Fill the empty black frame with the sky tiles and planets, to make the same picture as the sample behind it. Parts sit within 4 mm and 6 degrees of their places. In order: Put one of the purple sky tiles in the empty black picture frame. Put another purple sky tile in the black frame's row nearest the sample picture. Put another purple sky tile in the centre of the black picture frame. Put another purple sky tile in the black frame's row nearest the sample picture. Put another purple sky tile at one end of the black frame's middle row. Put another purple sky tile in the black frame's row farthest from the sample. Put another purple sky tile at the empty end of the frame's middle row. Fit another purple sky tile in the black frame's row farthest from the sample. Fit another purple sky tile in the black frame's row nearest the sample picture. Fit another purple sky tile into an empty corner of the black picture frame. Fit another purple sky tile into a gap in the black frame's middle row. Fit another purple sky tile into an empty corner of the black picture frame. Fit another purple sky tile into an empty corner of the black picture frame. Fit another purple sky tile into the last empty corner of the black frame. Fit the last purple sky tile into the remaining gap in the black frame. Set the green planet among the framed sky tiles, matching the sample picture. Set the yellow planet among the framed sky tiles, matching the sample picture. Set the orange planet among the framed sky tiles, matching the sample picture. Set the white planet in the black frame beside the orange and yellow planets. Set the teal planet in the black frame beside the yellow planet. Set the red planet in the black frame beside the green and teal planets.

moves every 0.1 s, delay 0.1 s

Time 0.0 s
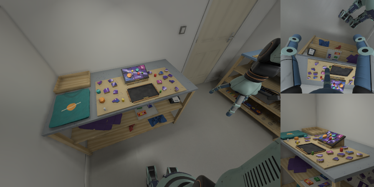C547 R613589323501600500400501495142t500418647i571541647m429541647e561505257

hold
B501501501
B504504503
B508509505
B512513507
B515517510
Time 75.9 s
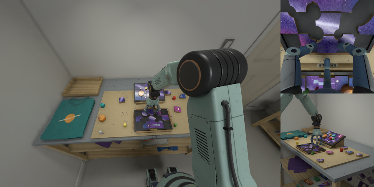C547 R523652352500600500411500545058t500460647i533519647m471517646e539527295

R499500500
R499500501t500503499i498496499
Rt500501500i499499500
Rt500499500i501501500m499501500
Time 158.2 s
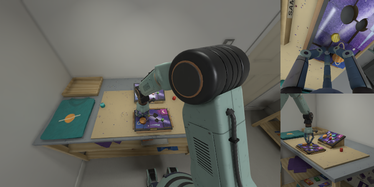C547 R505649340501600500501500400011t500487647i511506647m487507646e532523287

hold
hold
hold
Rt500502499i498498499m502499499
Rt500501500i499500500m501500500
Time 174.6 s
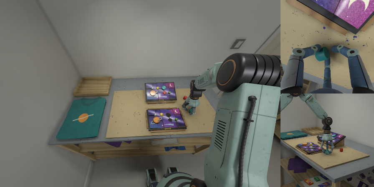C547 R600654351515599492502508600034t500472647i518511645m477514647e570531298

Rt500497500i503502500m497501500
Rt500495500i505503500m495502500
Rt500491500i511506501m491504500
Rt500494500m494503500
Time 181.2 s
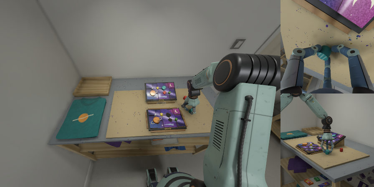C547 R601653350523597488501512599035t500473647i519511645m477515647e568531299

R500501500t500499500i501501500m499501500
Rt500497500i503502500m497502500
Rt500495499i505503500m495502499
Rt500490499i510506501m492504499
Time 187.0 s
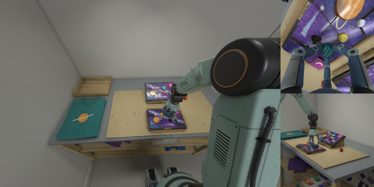C547 R556649341501600501470499595032t500475646i521512646m479512646e553519286

hold
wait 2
Rt500501500i498499500m502499500
Rt500501500i499500500m501500500
Rt500498500i502501500m498501500
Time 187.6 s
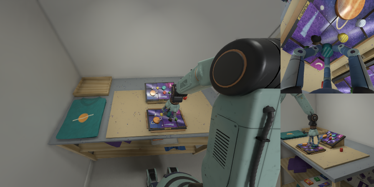C547 R556650341501600502470499595033t500475647i521512646m479512646e553519287

Rt500497500
hold
Ri502501500
R500497500
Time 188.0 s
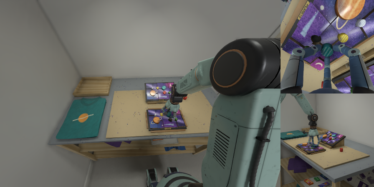C547 R556650341501600502470499595037t500473647i522513646m477513646e553519287

R500492500m499501500
R504488503t500501500m500500501
R510487509500501500500
R521491520500502500500
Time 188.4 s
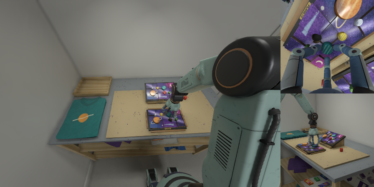C547 R556647342501600502470499595039t500472647i524514647m477514646e554518285

R534496532500503500500
R543500540500503500500i499500500
R546501543499503500500
R547500544500504500500
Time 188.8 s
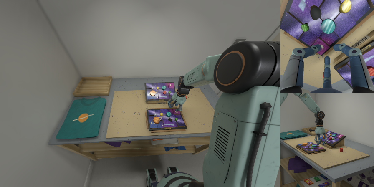C547 R570644354501600501474499596038t500473647i524514647m477513647e559522291

R548500545500504500500
R547501544500504500500
R545503543501504499500
R538505536501503499500
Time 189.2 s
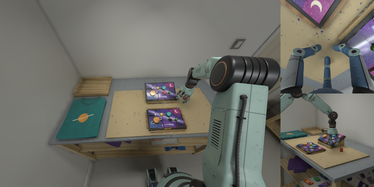C547 R590644373500600500479500598037t500473647i523514647m477513647e569536303

R526505524501502500500
R514504513
R505502505
hold
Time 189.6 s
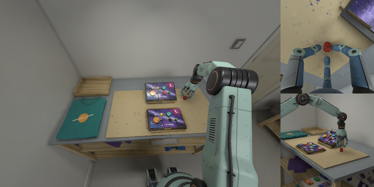C547 R603646384500600500483500598037t500473647i523514647m477513647e576548310

R499500500500500499500
R500499500
hold
R500502500
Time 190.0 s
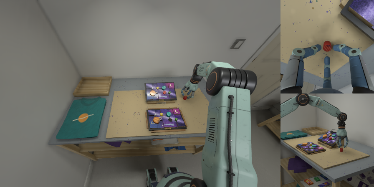C547 R603646385501600500483500598037t500473647i523514647m477513647e576548310

R500506500
R500509500
R500511500
R500510500t500503499i497498499m504498498
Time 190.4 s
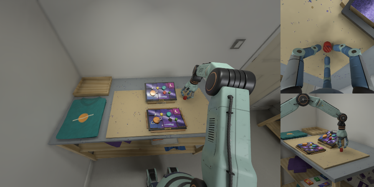C547 R603648385501600500483500598037t500473647i523514647m477513647e576549310

R500507500t500504499i496497499m506497498
R500504500t500505500i496497500m505497500
hold
Rt500504501i497498501m503498501
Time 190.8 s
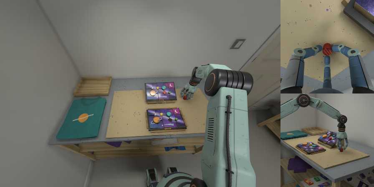C547 R603651385501600500483500598029t500477646i520512646m481511646e576551311

Rt500505500i496498500m503498500
Rt500503500i498499500m501499500
Rt500503498i496498498m505497498
R497497497500496500500
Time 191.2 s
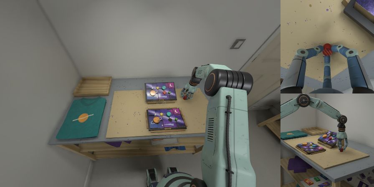C547 R603651385501600500483500598025t500480647i518511647m483510647e576551311

R493491492500490500500
R486484483500481500500i497497498m504498498
R477478473500469500500
R471479466500460500500
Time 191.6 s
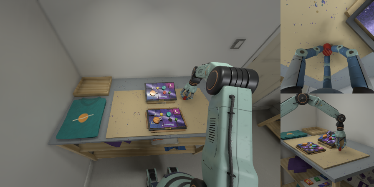C547 R600648381501600501467500594024t500479646i518511646m483509647e574545308

R468485462500456500500
R467491461499455500500
R467496461499455500500
R468499462499455500500
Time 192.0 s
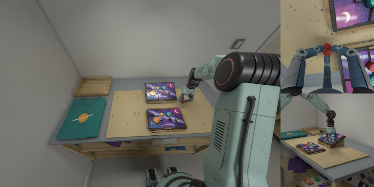C547 R586641365501600501417500556024t500479646i518510646m484509647e566528296

R468500462499454500500
R468500462499455500500
R468500461499455501500
R468500462499456501500
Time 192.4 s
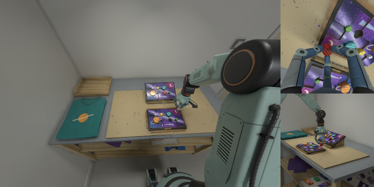C547 R572641348501600501400501492024t500479646i518510646m484509647e559519286

R469500463499457500500
R474500470499463500500
R483500480500475500500
R491500488500486501500
